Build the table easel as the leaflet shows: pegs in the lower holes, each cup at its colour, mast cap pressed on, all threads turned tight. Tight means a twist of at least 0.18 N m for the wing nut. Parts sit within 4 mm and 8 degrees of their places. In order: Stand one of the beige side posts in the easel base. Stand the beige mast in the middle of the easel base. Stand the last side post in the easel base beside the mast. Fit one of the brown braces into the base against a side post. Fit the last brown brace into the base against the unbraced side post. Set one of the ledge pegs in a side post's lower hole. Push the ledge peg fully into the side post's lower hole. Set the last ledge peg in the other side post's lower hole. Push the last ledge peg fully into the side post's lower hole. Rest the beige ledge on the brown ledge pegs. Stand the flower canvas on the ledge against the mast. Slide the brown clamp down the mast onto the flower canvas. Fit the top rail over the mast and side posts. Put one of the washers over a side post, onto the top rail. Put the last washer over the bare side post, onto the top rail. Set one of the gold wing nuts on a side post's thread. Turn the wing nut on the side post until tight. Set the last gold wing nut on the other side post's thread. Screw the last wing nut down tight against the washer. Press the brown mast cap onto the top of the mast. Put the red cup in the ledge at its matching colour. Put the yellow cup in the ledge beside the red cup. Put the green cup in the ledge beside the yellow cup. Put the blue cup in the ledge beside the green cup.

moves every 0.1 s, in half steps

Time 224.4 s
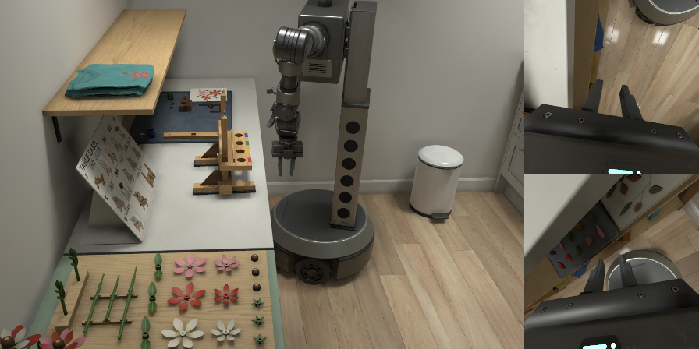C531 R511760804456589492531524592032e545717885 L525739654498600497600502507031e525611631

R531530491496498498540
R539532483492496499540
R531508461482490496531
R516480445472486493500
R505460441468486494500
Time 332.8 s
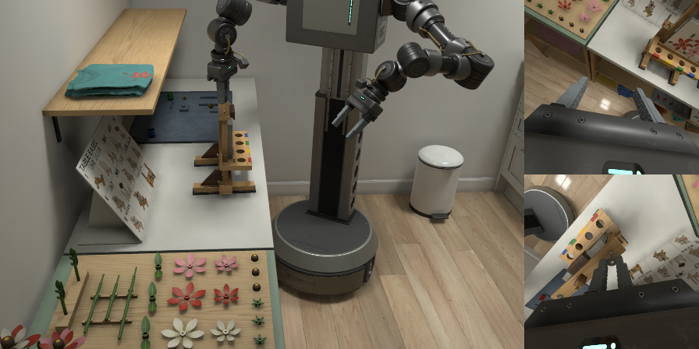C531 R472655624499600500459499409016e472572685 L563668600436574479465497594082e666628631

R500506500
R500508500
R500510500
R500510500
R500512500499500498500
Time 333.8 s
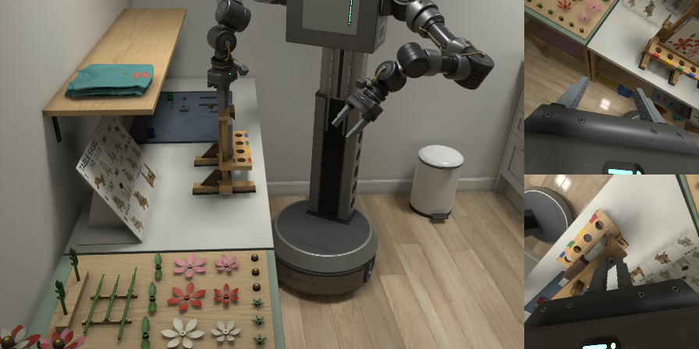C531 R472660623500600499458499409016e471576685 L563668600436574479465497594082e666628631

R500512500
R500510500
R500508500
R500508500
R500508500
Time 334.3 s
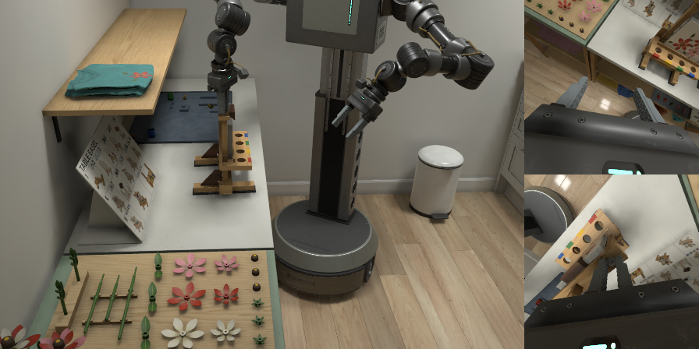C531 R472663623500600499458499409016e471577684 L563668600436574479465497594082e666628631

R500508500
R500510500
R500510500
R500500500
hold
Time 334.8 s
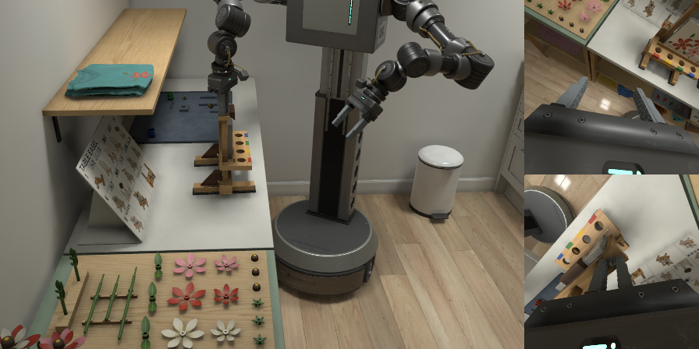C531 R472664623499600499458499409016e471578684 L563668600436574479465497594082e666628631

hold
hold
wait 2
R500500503500500500513
hold
hold
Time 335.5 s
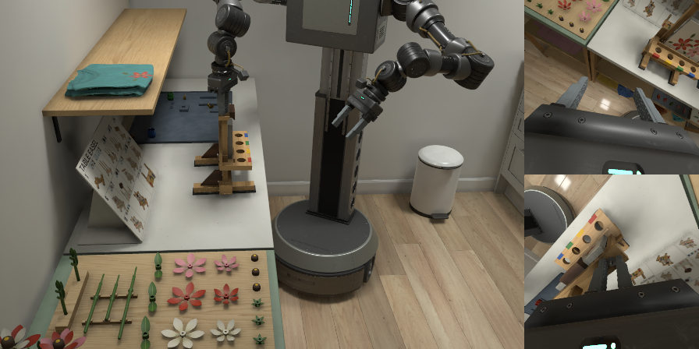C531 R472664623500600499459499409016e471578684 L563668600436574479465497594082e666628631

hold
R500500500
R500492500 L503498508
R500482500 L509498518500498497500
R501470502 L515496534500498493500
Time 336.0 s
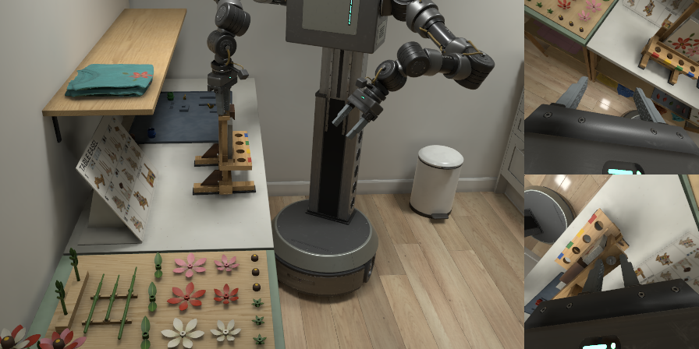C531 R472663623499600499458499409029e471577684 L564668601436574478464497593082e666628631

R504466505 L522494546498496491500
R513460520500502497500 L522494546500496493500
R529454541500504497500 L517496535501498494500
R543444560502506496500e457440545 L509498521
R553436573502508493500e463424551 L502500509500500497500
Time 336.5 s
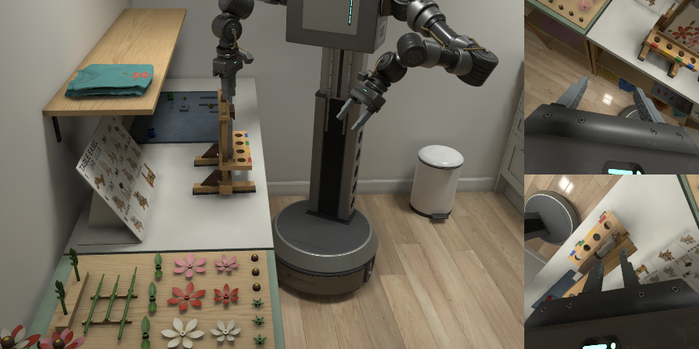C531 R477651631501600499456500410029e465567690 L568667610441577477462499593082e669626631

R556432580502508493500e467426553
R556434578504508495500e472442549
R546446563504506495500e482454539
R531464541502504496500e495460529 L500500500
R517482522e502474516
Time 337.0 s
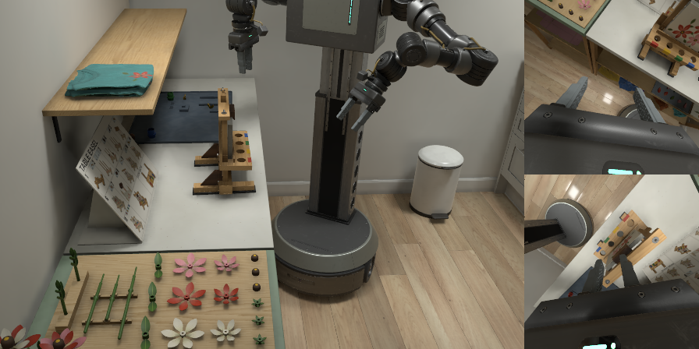C531 R490637648505600500451503413029e459552702 L569667611442578477462499593082e668625631

hold
hold
hold
hold
B500500495
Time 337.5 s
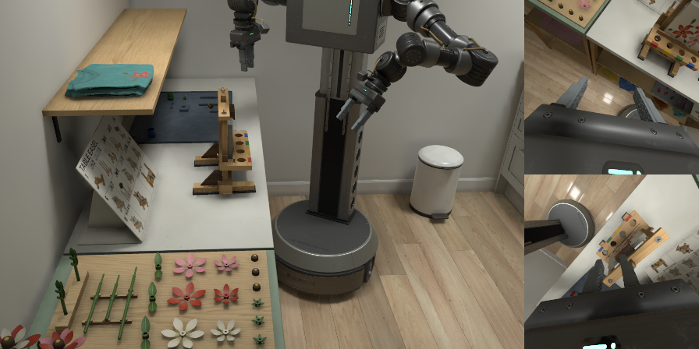C531 R491636648506600501451504413029e459551702 L568667611442578477462499593082e668625631

B500500485
B500500471
R495500504 B500500458
L494498502 B500500446
B500500437
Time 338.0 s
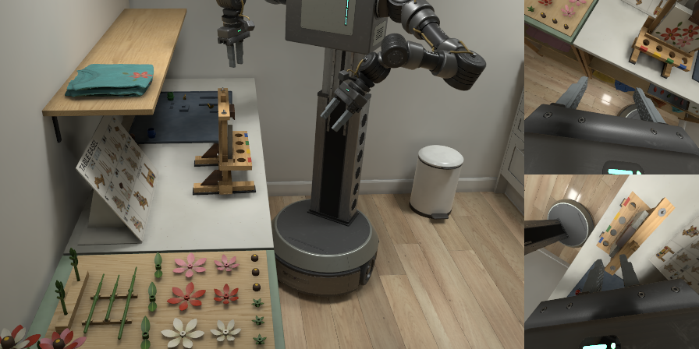C531 R478636660506600500441504420029e454551717 L551667613439578484474499596082e653625621

R497500502 L495498504 B500500430
B500500427
B500500425
L500500500 B500500426
B500500431
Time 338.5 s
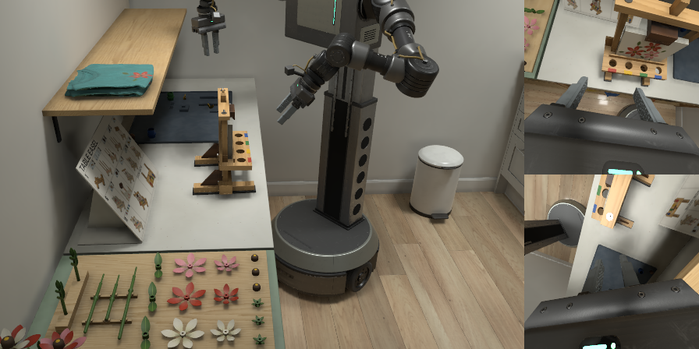C531 R456636691506600498421504439029e448551753 L513667626437578501501499600082e612626606

B500500437
L503500500 B500500444
L504500499 B500500456
B500500468
B500500481
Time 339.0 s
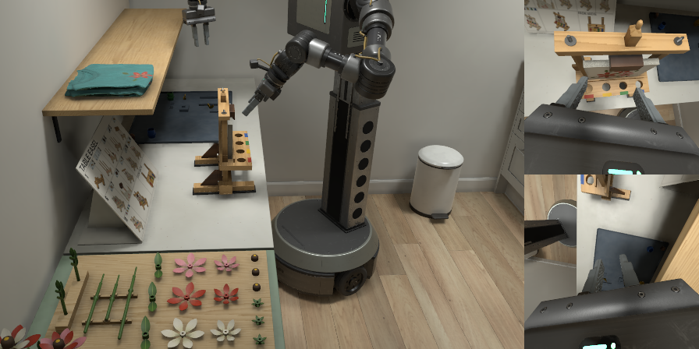C531 R445636716505600497411504455029e450551778 L489667641439578513520499598082e583626602

R502500496 L503500498
R504500495 L504500495
hold
hold
hold
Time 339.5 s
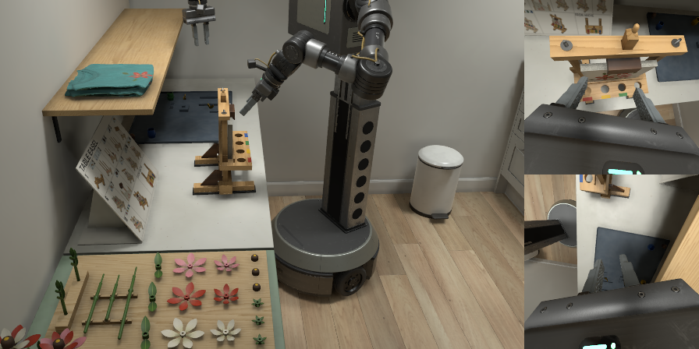C531 R446636717505600497410504456029e450551779 L488667641439578514521499598082e582625602

hold
R503508500496504498497
R509518496491510494496
R517534492484520489500
R521550491478530484500
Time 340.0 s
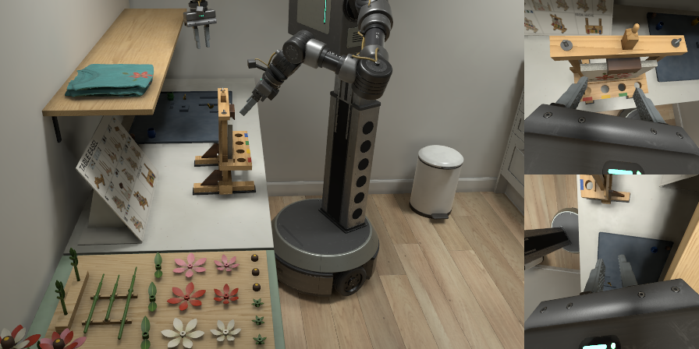C531 R448640716509599491407505463025e447555783 L488667641439578514521499598082e582625602

R526564491473538481500
R529570488469542479500
R531572484466544478500
R531572484466544478500
R531572484466544478500
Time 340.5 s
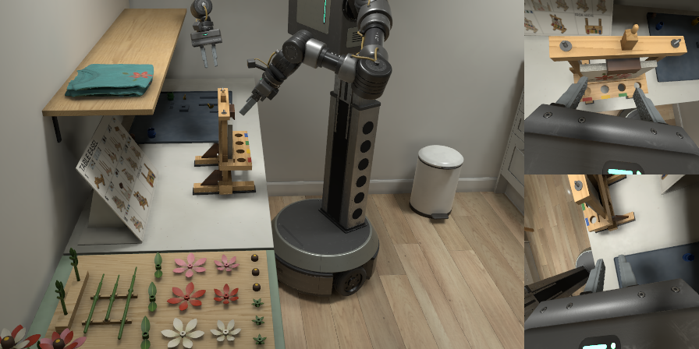C531 R455658712517590459402517496025e437580800 L488667641439578514521499598082e582625602

R529570485466542478500
R526570485465542477500e498608564
R525572486465544477500
R526572488466544478500
R526568488464544479500
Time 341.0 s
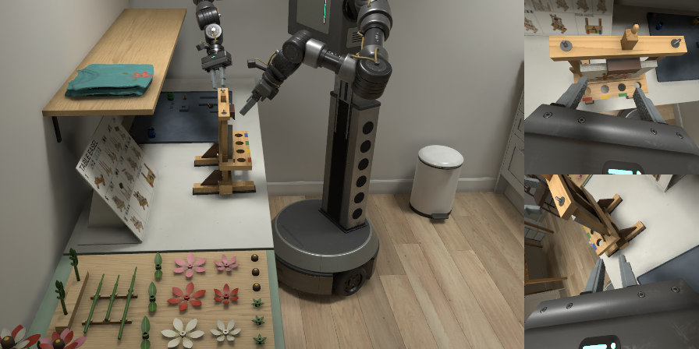C531 R462676708511570429412540525025e437609815 L488667641439578514521499598082e582625602

R523570490466546478500
R512566496467546480500
R497560510469548483500
R478556527473550488500
R455550544478554491500e559582545
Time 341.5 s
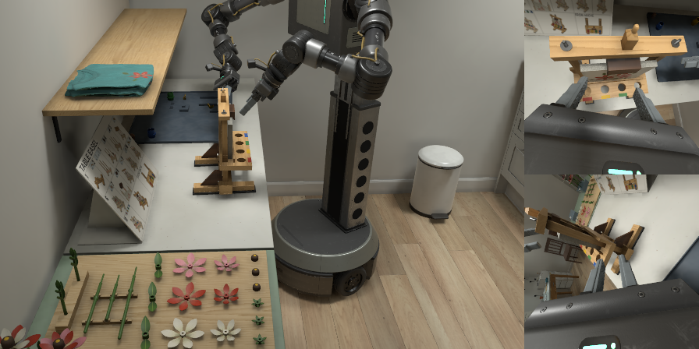C531 R463693709487547413436563544025e450640827 L488667641439578514521499598082e582625602

R439544559484556492500
R423538571488558494500
R413536581489558496500
R410534586490560497500
R411534588490560497500e539536515
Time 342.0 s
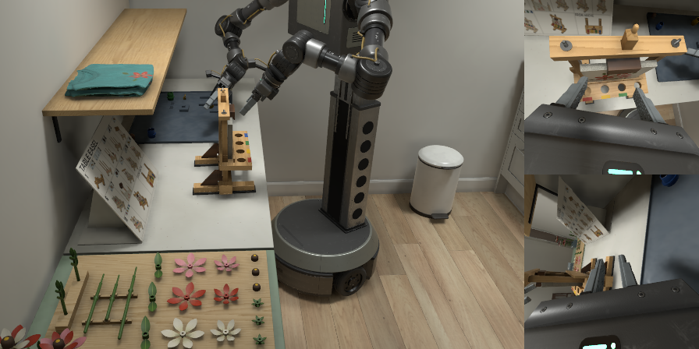C531 R443703728447540425468572561025e463653838 L488667641439578514521499598082e582625602

R413532587491560494500e532532503
R411532588491560494500e530532497
R412534589492560496500e528534491
R413534591492560496500e524532485
R417532589492560496500e519528478
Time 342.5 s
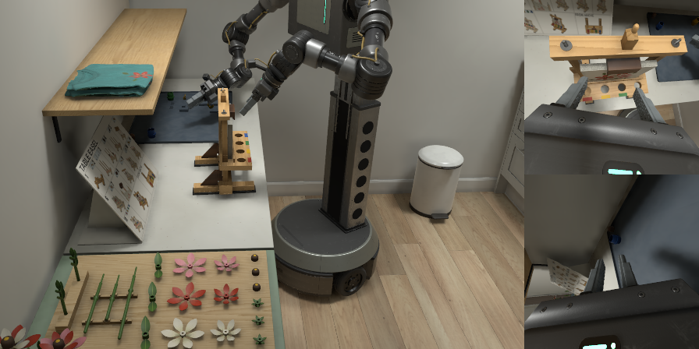C531 R423711749419538455502578563025e471660838 L488667641439578514521499598082e582626602

R415532590494560495500e513524475
R419530589494558492500e507516477
R419526589492556489500e499508483
R420518583491554482500
R420508580493550475500
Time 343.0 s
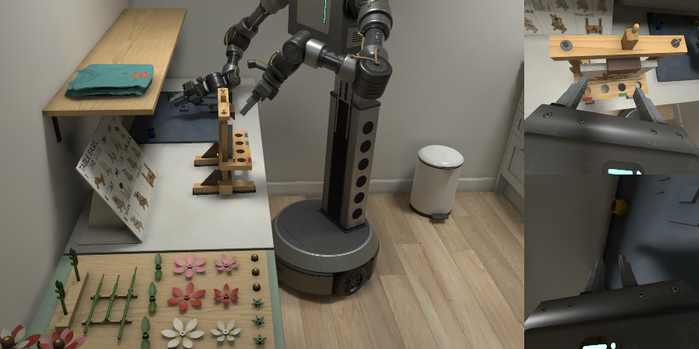C531 R400719775411546501542580543025e472663834 L488667641439578514521499598082e582626602

R429496572494540469500
R438490560493532468500
R444484558493528468500
R448482554492526466500
R451484555491524464500
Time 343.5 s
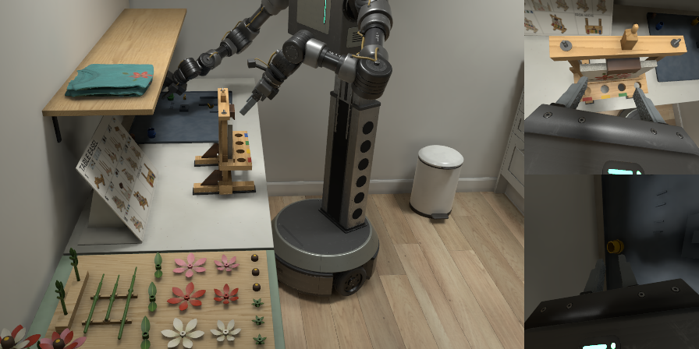C531 R383716791431569522573565521025e474665834 L488667641439578514521499598082e582625602

R463488561488524461500
R480492570485522461500
R506502578481520459500
R533512580481516459500
R560520585480512460500
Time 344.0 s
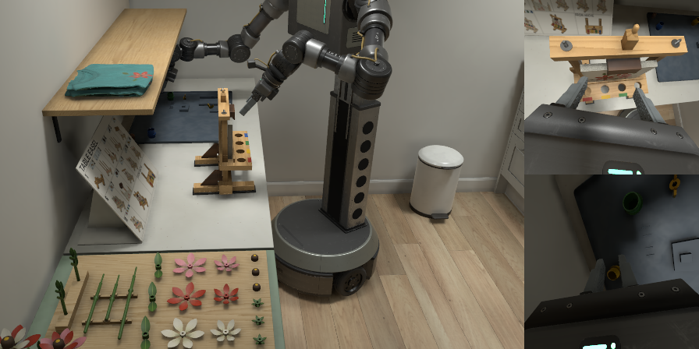C531 R381717810466592520594535499025e474670819 L488667641439578514521499598082e582625602

R578526589478508464500
R588532589479508466500
R584528584480508467500
R568522566482506473500
R548514547488504481500
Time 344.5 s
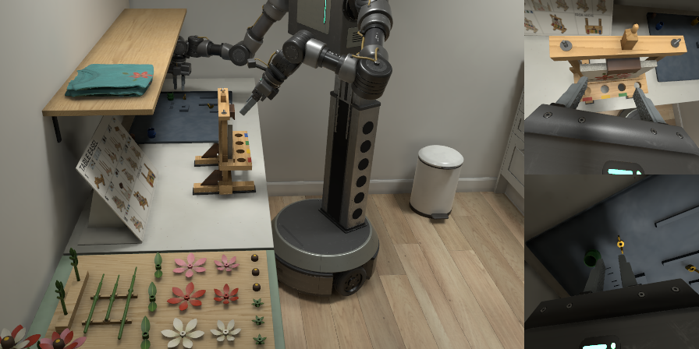C531 R402724831495600502599505489025e479674815 L488667641439578514521499598082e582625602

R524506525494502489500
R508500511
hold
hold
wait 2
R498500501
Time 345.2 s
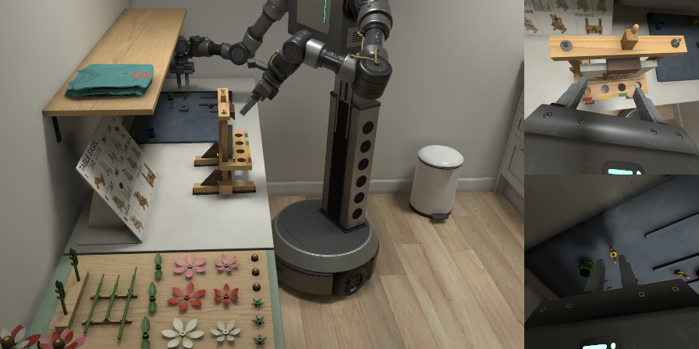C531 R405725834500600500599500488025e478674816 L488667641439578514521499598082e582625602

R498498501
hold
hold
hold
R502508499
R502516496500498500500
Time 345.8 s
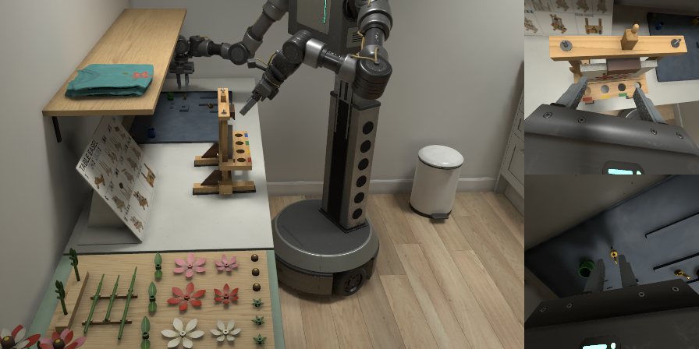C531 R405725834500600500599500488025e478673816 L488667641439578514521499598082e582625602

R502528493500496500500
R504538492500494500500
R504544495500494500500
R503542498
R500532500
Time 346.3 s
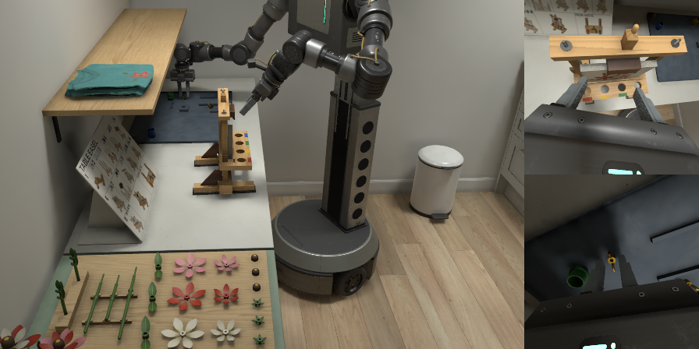C531 R406735832500600500600500492025e480674819 L488667641439578514521499598082e582625602

R500520500
hold
R502502499501500502481
hold
R500500500500500500500
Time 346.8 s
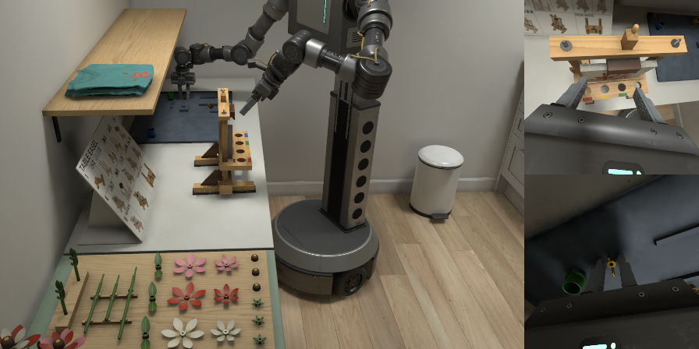C531 R406737832500600501600500492018e480674820 L488667641439578514521499598082e582625602

hold
hold
hold
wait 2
R500492500
R500484500
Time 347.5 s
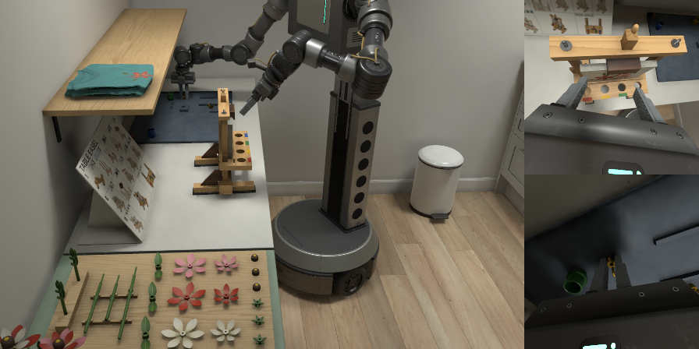C531 R406736832500600500600500492013e480674820 L488667641439578514521499598082e582626602

R500468497
R498454494500500503500
R494442482503500510500
R490440467506500521500
R486444445509500531500
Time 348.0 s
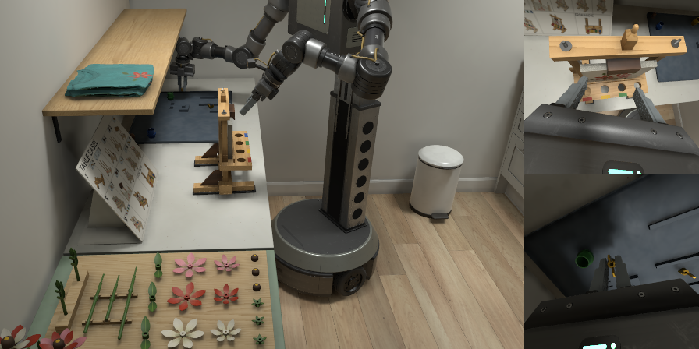C531 R404723827489599503599511492013e483677813 L488667641439578514521499598082e582625602

R482446426509500538500
R482448411510500543500
R484450399508500544500
R487450390508500544500
R488450386509500541500
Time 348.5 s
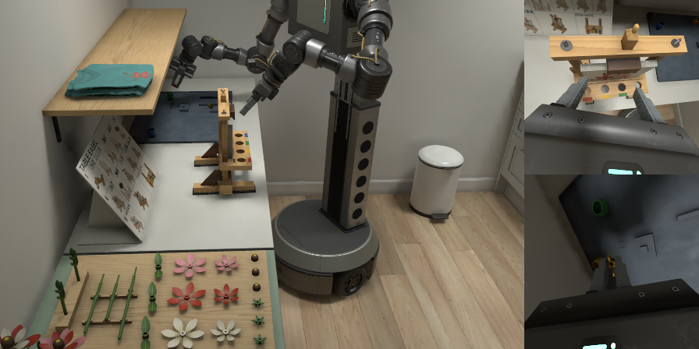C531 R400709802453587513587548494013e495682817 L488667641439578514521499598082e582625602

R493458395507498535500
R495462404504496532500
R495464411502494529500
R496466415501490527500
R496468415498486527500
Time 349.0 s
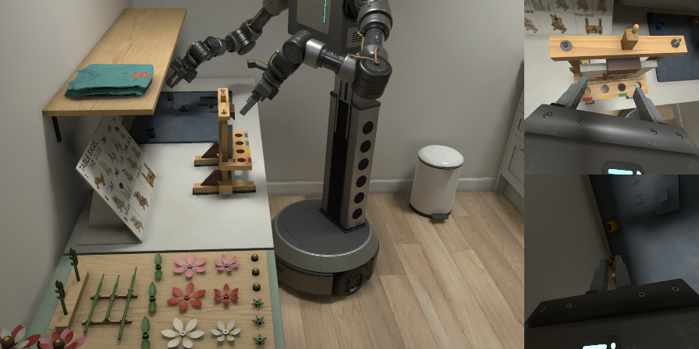C531 R399699777430570513571571500013e478666837 L488667641439578514521499598082e582626602

R497470417494480525500
R499470416490474523500
R502472413485466519500e436422501
R505474414482458519500e454436502
R516474415478456511500e475464504
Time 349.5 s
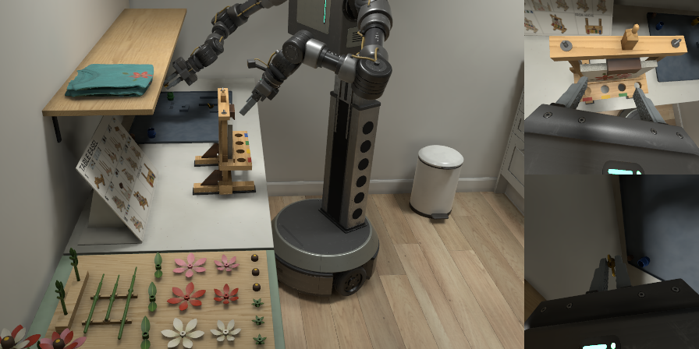C531 R399692757419557487556582508013e458646839 L488667641439578514521499598082e582625602

R526468415478462504500e490484503
R539464413477468493500e497500492
R553462407478474481500e494506479
R560462414481482472500e482496463
R562462423485486466500e469484446
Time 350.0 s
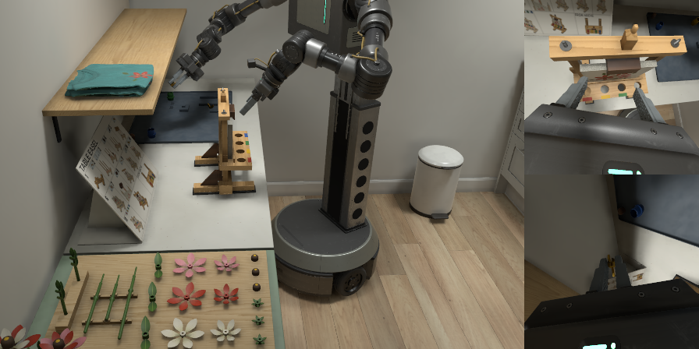C531 R410683734431557456561579506013e455644835 L488667642439578514521499598082e582625602

R554468439489490468500e471484442
R540480457492494473500e477490450
R523486475495498484500
R510494490
hold
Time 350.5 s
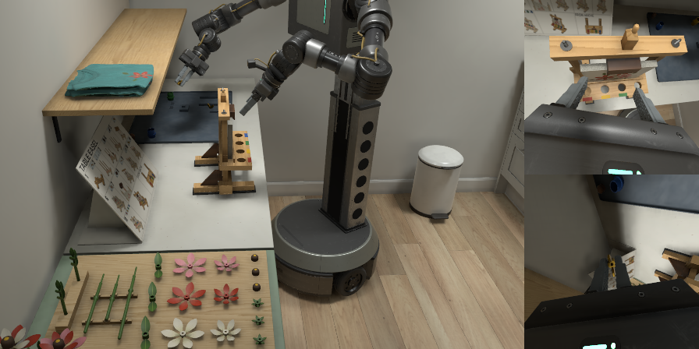C531 R419677723445565448575566505013e450642824 L488667641439578514521499598082e582626602

hold
hold
R513492488497498492500
R527484469496496485500
R549474445499498476500e470472420
R567466426504498469500e453432382
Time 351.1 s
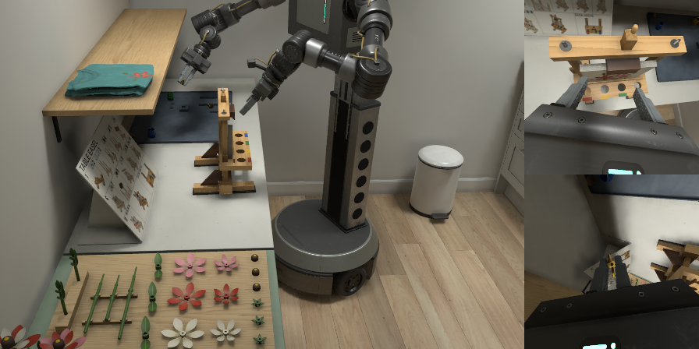C531 R425674717453569446581559505013e447639816 L488667642439578514521499598082e582625602

R577462416517502467500e446382343
R579462415529506468500e456342323
R577460419535508471500e485322318
R578458424538508471500e516332329
R579456425537508472500e544348343 Le500498500
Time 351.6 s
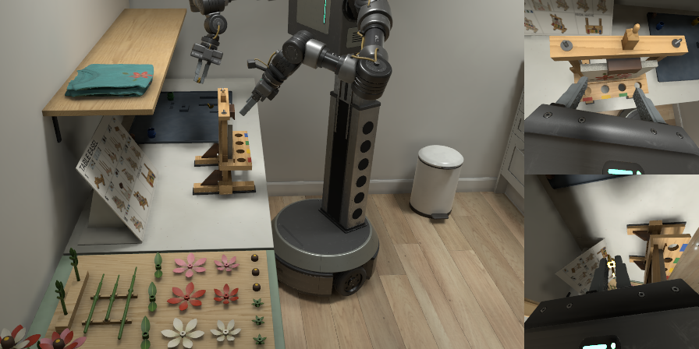C531 R445665696473590466594533511013e440602774 L488667641439578514521499598082e582625602

R580460424534508472500e567368356
R580460424534508472500e590384361
R577460426532506473500e608406368
R564472436527504477500e606436392
R548486454519504483500e586468422
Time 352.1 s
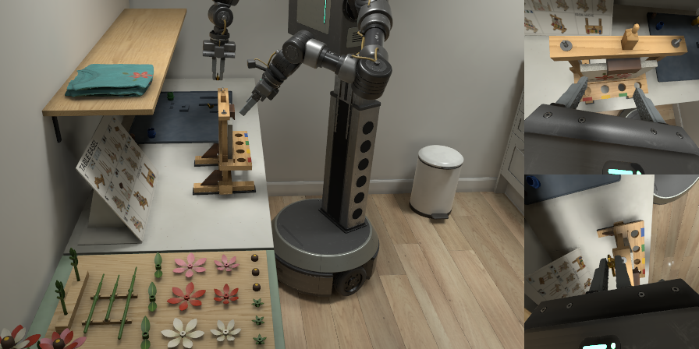C531 R464655676494600496599506511013e464575739 L488667641439578514521499598082e582625602

R525500476e549492455
R510508493502502496500e519498483
hold
hold
hold
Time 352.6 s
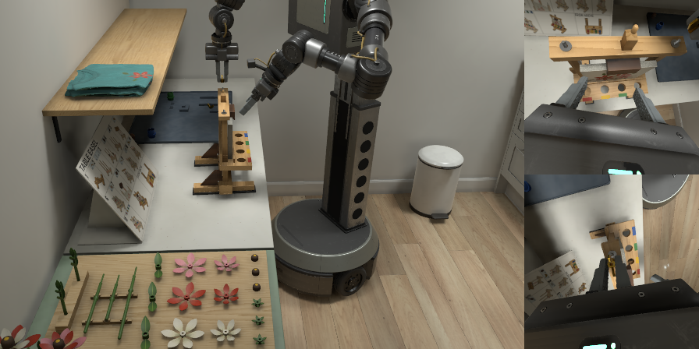C531 R467656673498600500600502509013e470573733 L488667642439578514521499598082e582625602

hold
hold
hold
R498502501
R498504501
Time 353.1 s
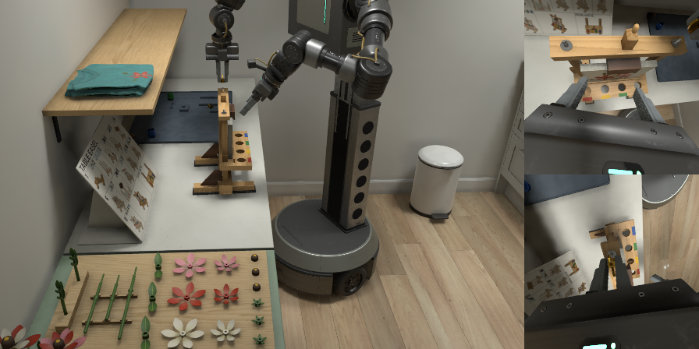C531 R468656673498600500600502509013e470573733 L488667641439578514521499598082e582625602

R500508500e503496498
R500510500e505494496
R501510502502502499500e503500498
R501510502e500504500
R500512500500502500500
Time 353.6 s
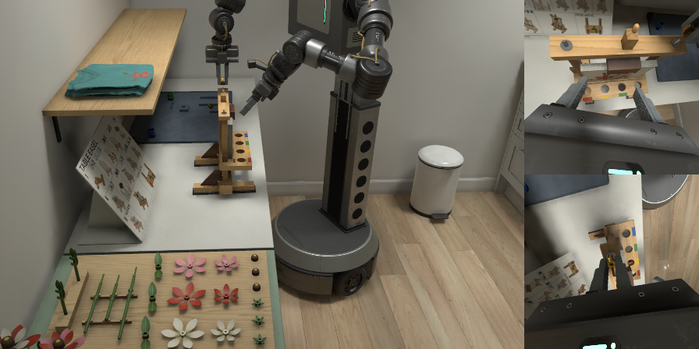C531 R468659673499600501600501508013e471573733 L488667641439578514521499598082e582625602

R500512500
R500510500500502500500
R500510500
R500510500
R500510500
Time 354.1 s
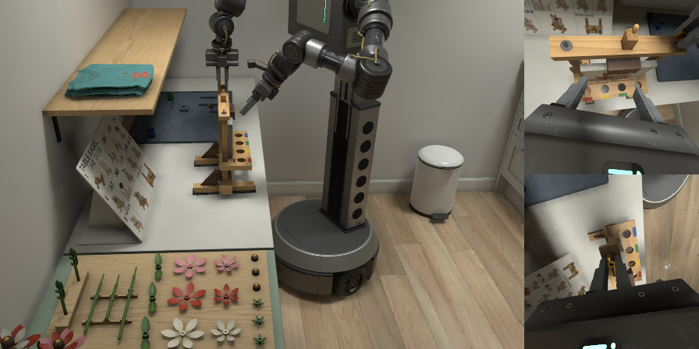C531 R468662673499600501600501507013e471575732 L488667641439578514521499598082e582625602

R500508500
R501508502
R500500500
hold
R500500500
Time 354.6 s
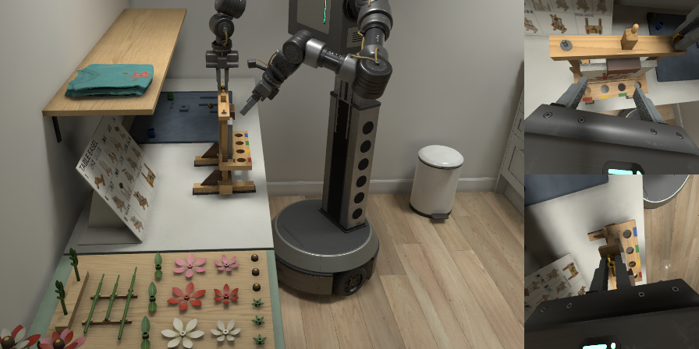C531 R468662673499600501600501507013e471576732 L488667641439578514521499598082e582625602

hold
hold
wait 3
R501500502499506498500
R501500502499534498500e497500502
R501500502499564498500e498498501
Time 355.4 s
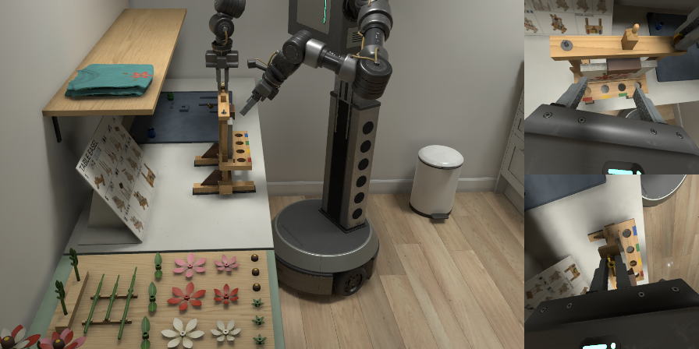C531 R468662673499600500600501498013e470576732 L488667641439578514521499598082e582625602

R501500502498580501500e500498500
R500500500498576501534
R500500500500548500500
hold
hold
